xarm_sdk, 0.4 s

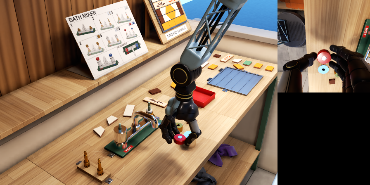R 535 -43 100, 2 0 -100, 100 -2 2, 43, tips 0 -33 176, 30 27 178, 0 33 179, -30 29 178. Camera 111 793 820, 52 -70 -49, -81 -59 -2
arm.set_servo_cartesian([535.4, -43.5, 99.8, 178.7, -0.3, 89.1])
arm.set_gripper_position(238)
arm.move_thumb(0.0, -33.2, 176.0)
arm.move_index(30.3, 26.7, 177.9)
arm.move_middle(0.0, 32.7, 178.8)
arm.move_ring(-30.3, 29.3, 178.0)

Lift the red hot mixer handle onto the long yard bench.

arm.set_servo_cartesian([527.4, -46.7, 30.9, 178.8, -0.1, 89.1])
arm.set_gripper_position(152)
arm.move_thumb(0.0, -28.2, 175.0)
arm.move_index(30.3, 25.7, 177.9)
arm.move_middle(0.0, 26.8, 177.8)
arm.move_ring(-30.3, 27.9, 178.0)
